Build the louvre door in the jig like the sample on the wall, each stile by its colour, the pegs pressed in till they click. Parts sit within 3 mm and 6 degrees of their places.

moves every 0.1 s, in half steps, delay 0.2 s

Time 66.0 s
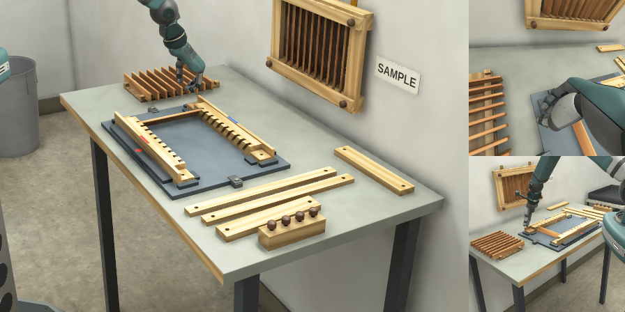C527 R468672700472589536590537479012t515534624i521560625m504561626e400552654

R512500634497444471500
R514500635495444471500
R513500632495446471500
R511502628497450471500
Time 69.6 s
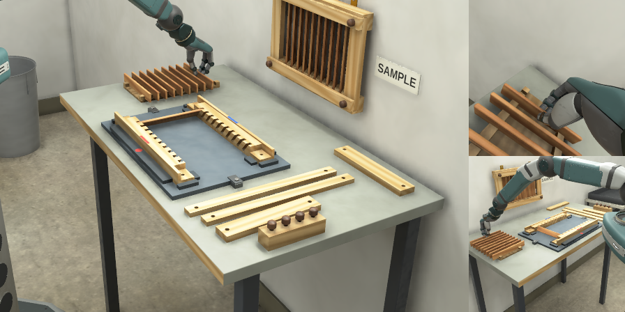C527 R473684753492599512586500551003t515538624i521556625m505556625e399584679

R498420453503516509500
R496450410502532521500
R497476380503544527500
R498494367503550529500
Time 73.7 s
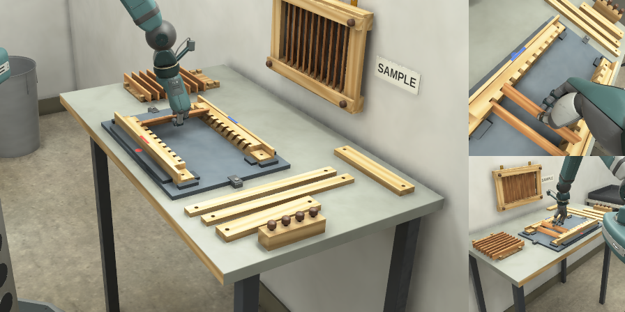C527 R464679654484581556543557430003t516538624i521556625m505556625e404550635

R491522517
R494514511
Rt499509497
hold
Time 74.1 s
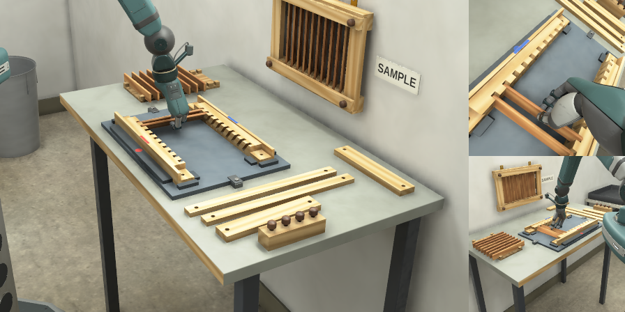C527 R463683657484581556543557430003t516538624i521556625m505556625e406552636

hold
R505488493
R513476484
R516470479
R516470480500502500500
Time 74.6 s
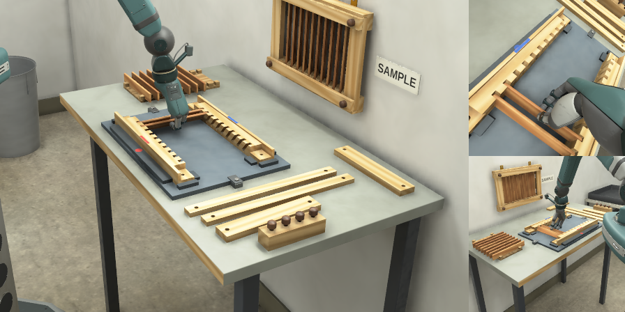C527 R463683657484581556543557430003t516538624i521556625m505556625e406552636

R515470482
R515472482
R510482488
R505494495
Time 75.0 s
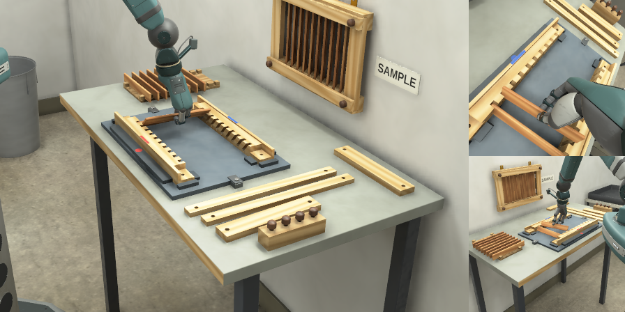C527 R466677653484581556542557429003t516538624i521556625m505556625e404549634

hold
hold
hold
Rt498508497
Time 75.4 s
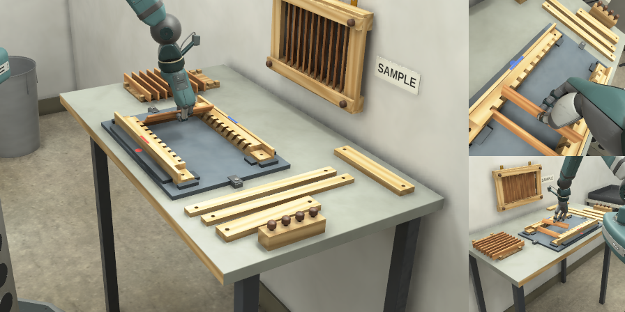C527 R468674651484582556542557429003t516538624i521556625m505556625e404549633

hold
hold
R492502499501502496500
R484504497501504492500
R486502497501504494500
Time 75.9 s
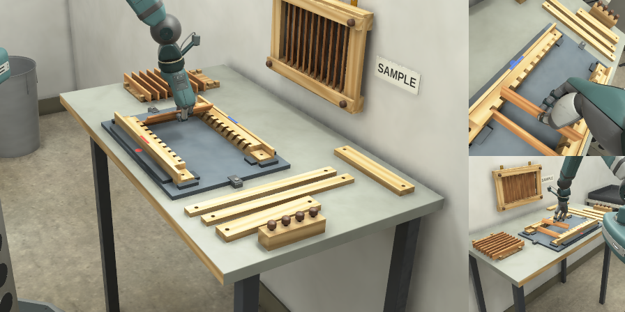C527 R468674651485582556542556429003t515538624i521555625m505556625e403548633

hold
R500500500
hold
hold
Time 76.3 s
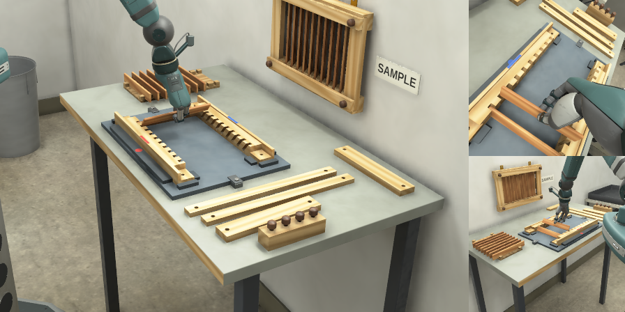C527 R466675651488582557542556429003t515538624i521555625m505556625e402547633

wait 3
R498502502500504502500
R497506504501506504500
R497510506
R495512507
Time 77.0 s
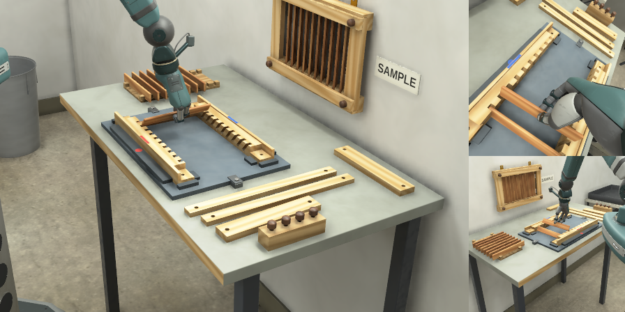C527 R466675651488581557541556428003t515538624i521555625m505556625e402547633

R492512509500502500500
R494510509
R501508508
R505506507
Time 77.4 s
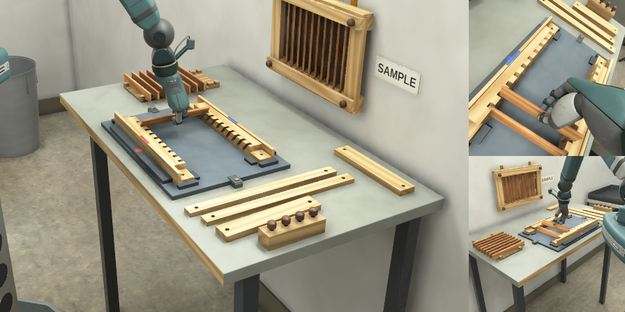C527 R465677652488581557539557428003t515538624i521555625m505556625e403548634

R507504507
R507504507t500509497
R500510510500500498500
R494516513
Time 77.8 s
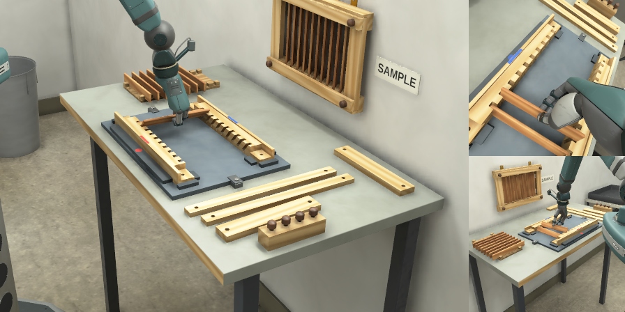C527 R465679654489581558539557428003t515538624i521555625m505556625e404550635

R489522514
R489522514
R492514511
R495506503t503509497
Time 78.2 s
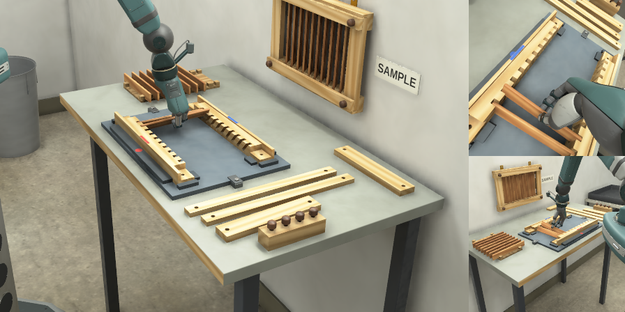C527 R464682656489581558539557428003t513538624i521555625m505556625e405552636

hold
hold
Rt502507498i500496499m500498499
Rt500502500i500499500m500499500
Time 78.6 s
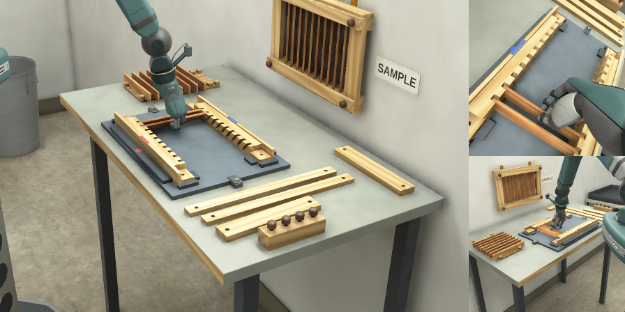C527 R463684657489581558539557428003t514538624i521555625m505556625e405552637

Rt500499500i500501500m500501500
Rt500497500i500503500m500503500
hold
hold
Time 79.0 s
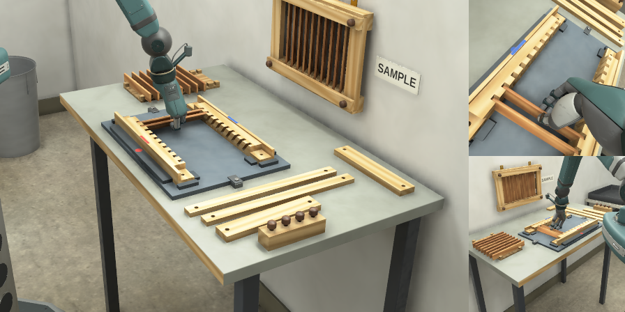C527 R463683657489581558539557428005t514536624i521557625m505557625e405552637

Ri500501500m500501500
Rt501499500i500501500m500501500
Ri500501500
Ri500501500
hold
R502494498500502500500
R508462487500504500500
R515434484500500498500m500501500
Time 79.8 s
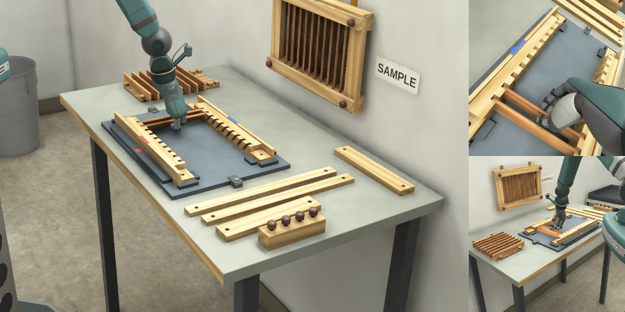C527 R463683657489581558539557428011t515534624i521560625m504560625e405552637

R516438523499480492500
R510466577496456487500
R510488614495440483500
R506498623495438481500
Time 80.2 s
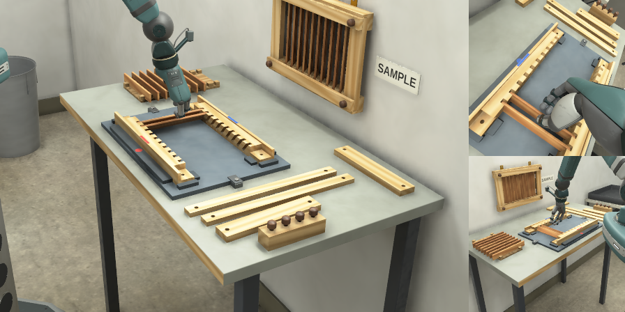C527 R466673659488581557547555431011t515534624i521560625m504561625e401547636

R504500623496440479500
R501498626496438477500
R503498629496438477500
R503500631494440477500
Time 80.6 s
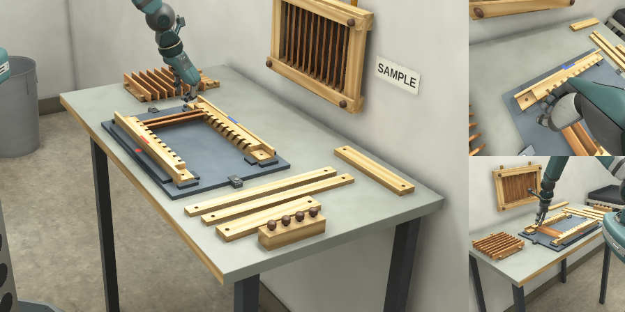C527 R467672686476586544582543461011t515534624i521560625m504561625e400549649

R503500631494440475500
R502500635495440473500
R500500636495442473500
R499498638495442471500
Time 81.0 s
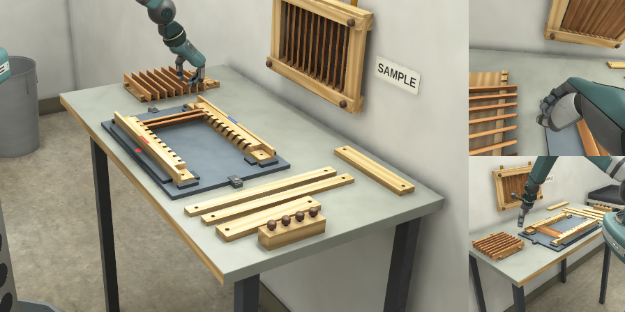C527 R468672711475592529596527499011t515534624i521560625m504561625e399555660

R500498636495444471500
R498502632495446471500
R498512613497456473500
R498522589498466479500
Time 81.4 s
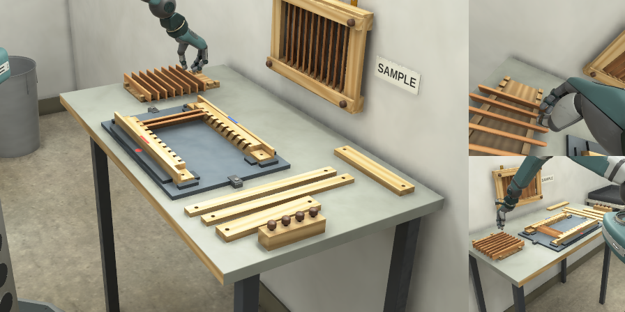C527 R468672734483597518594511532011t515534624i521560625m504561625e397562669

R499528553498480487500
R498528522
R497518504
hold
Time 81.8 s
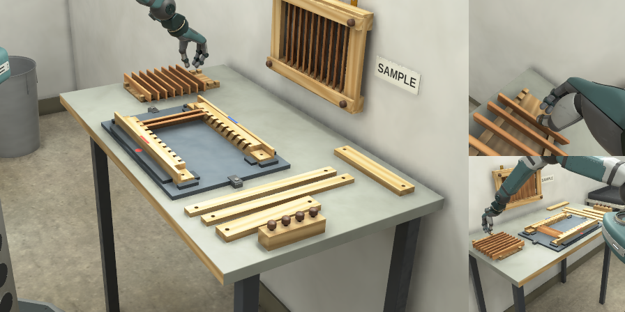C527 R468677749492599513586500551011t515534624i521560625m504561625e397573677

R500500500
hold
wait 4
R498512500
R498522500
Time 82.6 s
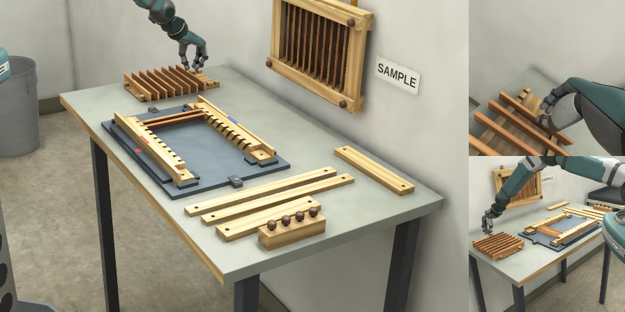C527 R468678750492599513586500551011t515534624i521560625m504561625e397574678

R498530500
R500528500
R500518500500500498500
hold
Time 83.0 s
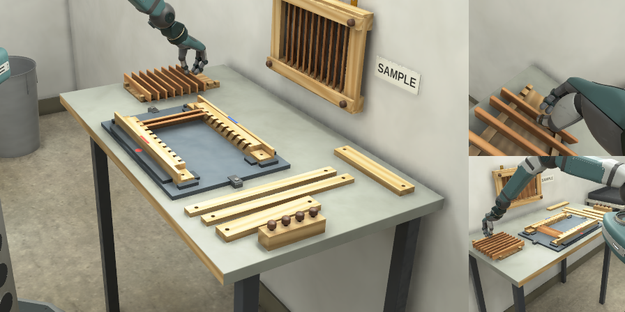C527 R468683749492599513586500551011t515534624i521560625m504561625e397576678

hold
R500500500500500500500t500504500i500495500m500496500
hold
Ri500495500m500496500
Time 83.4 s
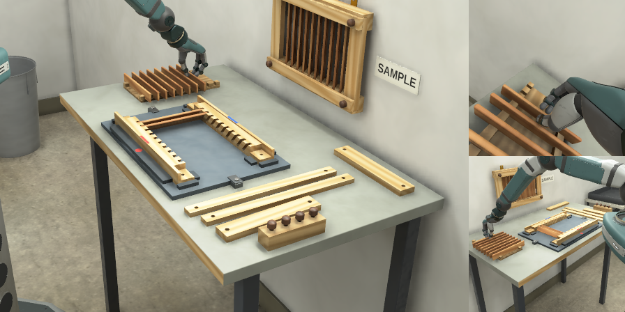C527 R468684749493599513586499551011t515534624i521560625m504561625e398578678

Rt501500500m500495500
Rt500499500i500500499
Rm500498500
Rt501505499i500497499m500501500
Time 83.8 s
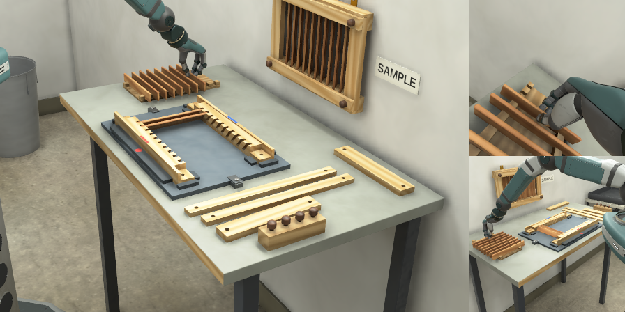C527 R468684750493599513586499551005t515535624i521556626m504555625e398578679

Rt501510497i499494499m500500499
Rt501512496i499492498m500498498
Rt501510497m500497498
hold
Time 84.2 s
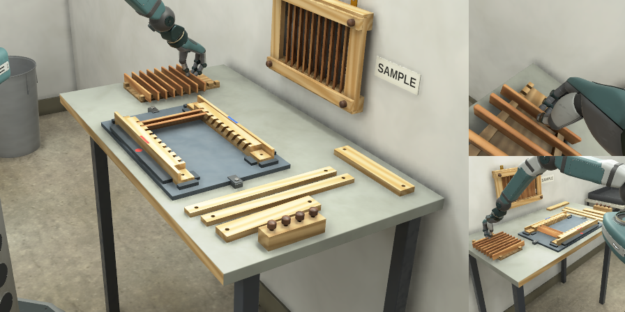C527 R468684750493599513586499551003t515537624i521555625m504556625e398578679

hold
R500458500
R499422492500502502500
R503420452500516510500
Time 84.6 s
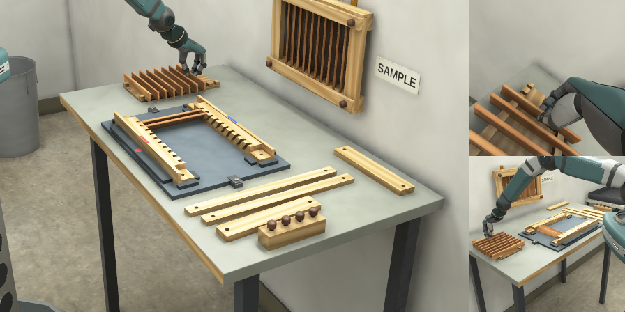C527 R468684749492599513586500551003t515537624i521554625m504555625e398578679

R503452405502532521500
R506478375504544525500
R506494365503548527500
R505500359503552529500
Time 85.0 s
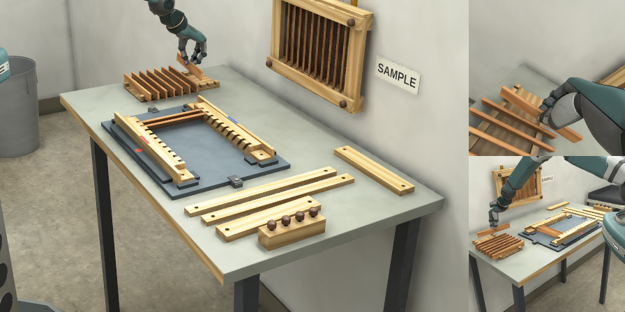C527 R468671737486598516592507538003t515537624i521554625m504555625e396565673

R505502359503554529500
R506502355503556527500
R506504355504556525500
R506502355504558525500
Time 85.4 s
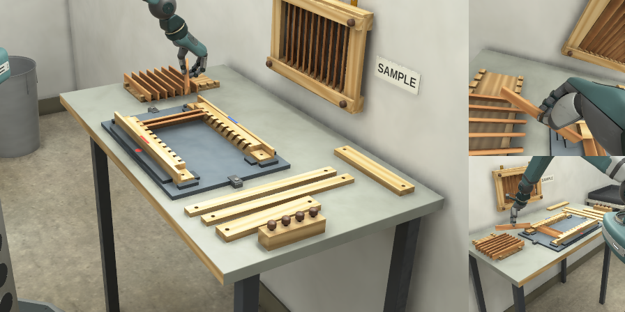C527 R468670710475593526597525503003t515537624i521554625m504555625e398555661

R506502355504560525500
R504502354504560525500
R504502352502562525500
R502502354502562523500
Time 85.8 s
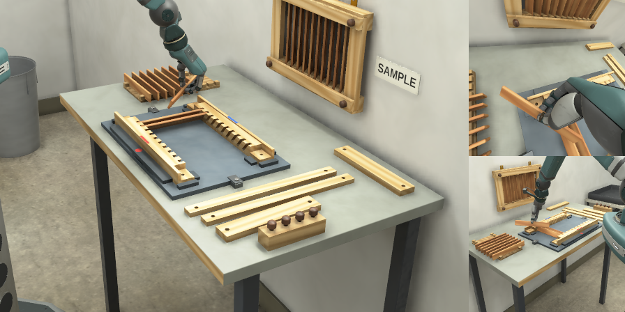C527 R469670682474588540585541466003t515537624i521554625m504555625e400549649

R503502358502562521500
R501508374503556519500
R499516396501546516500
R499524439500528510500
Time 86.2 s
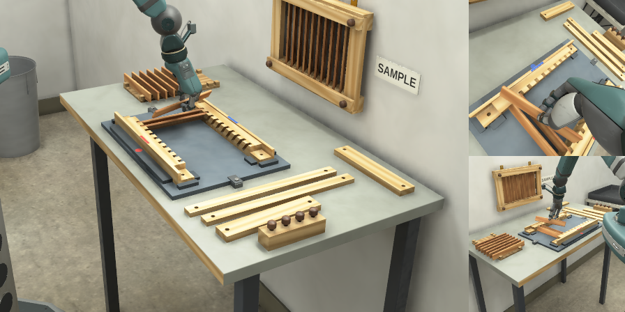C527 R470670655480583552556553436003t515537624i521554625m504555625e402547636

R499528473
R499520496500502502500t500509497i499492497m500498500
hold
hold
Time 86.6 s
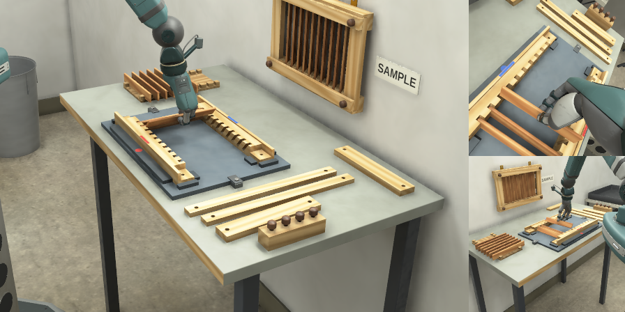C527 R470675644484582555541556428003t515537624i521554625m504555625e404549629

hold
hold
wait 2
R502500500500504502500
R506500503501510504500
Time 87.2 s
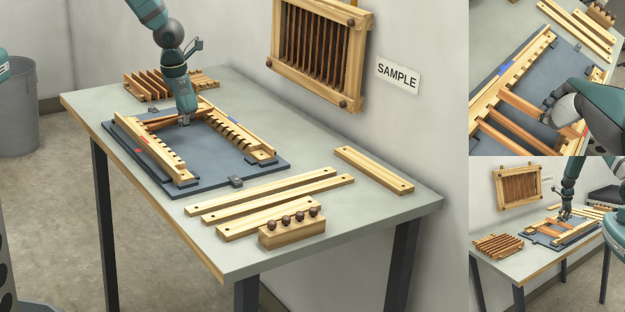C527 R470675644484582555541556428003t514537624i520554625m504556626e405550629

R508500503501512504500
R505502505501510504500
R501506506499506504500
R496512509
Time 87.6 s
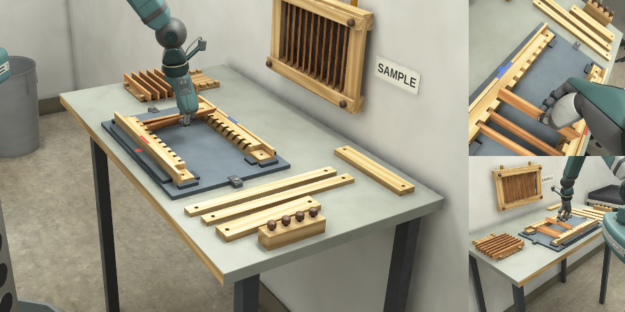C527 R471675645485581556536558427003t514537624i520554625m504556626e405551630

R496514511500502500500
R494512509
R491508504
R490506498
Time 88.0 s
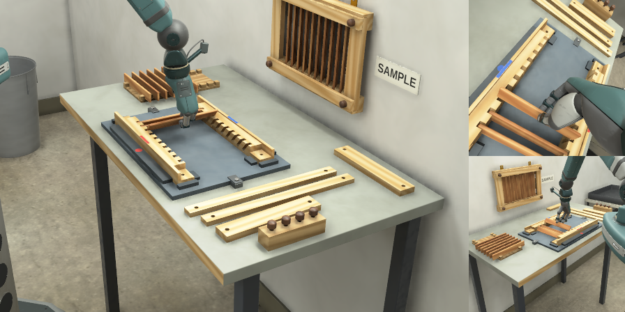C527 R470677646486581557533558426003t514537624i520554625m504556626e406552631

R491502496
R490504498
R491510506
R490518512
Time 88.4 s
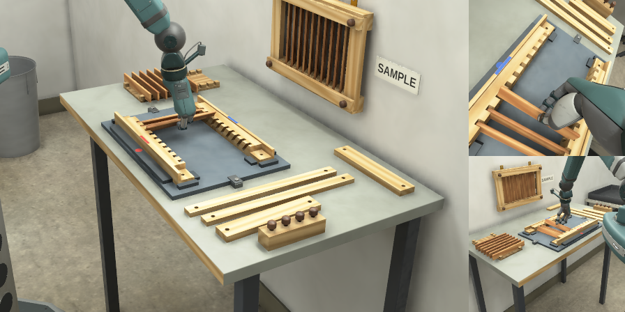C527 R469679647486581557533558426003t514537624i520554625m504556626e406552631

R491522517
R491522517500500502500
R494514511
R497506506
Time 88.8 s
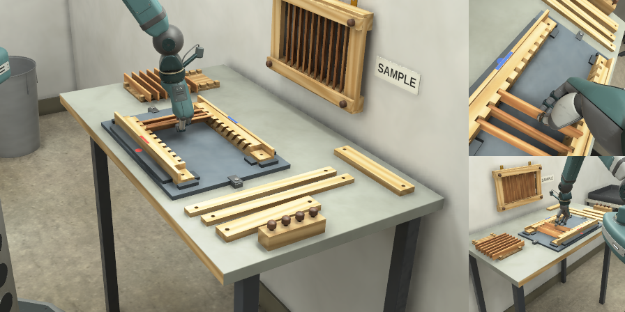C527 R468681649486581557533558426003t515537624i520554625m504556626e407553632

Rm500497498
hold
Rt501507498i500494498
Rt500502500i500498500m500499500
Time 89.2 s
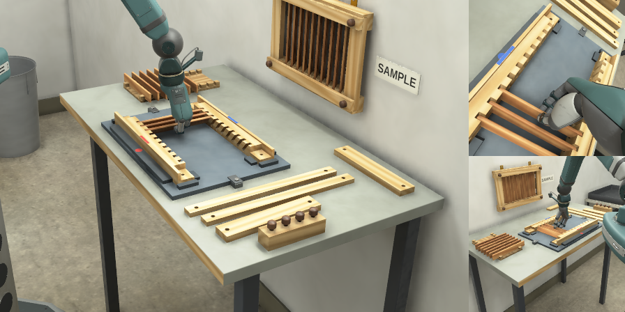C527 R467683650485581557532559426003t514537624i520554625m504556625e408554633

Rt500499500i500501500m500501500
Rt500497500i500503500m500504501
Rt500497499i500504499m500504500
Ri500503500
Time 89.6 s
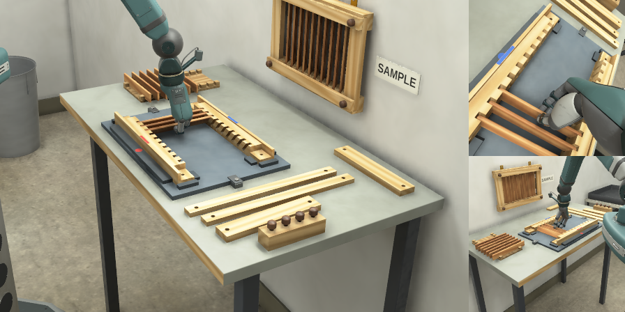C527 R467683650485581557532559426006t514535624i520555626m504557626e408554633

Rt501500500i500504500m500502500
Rm500501500
hold
hold
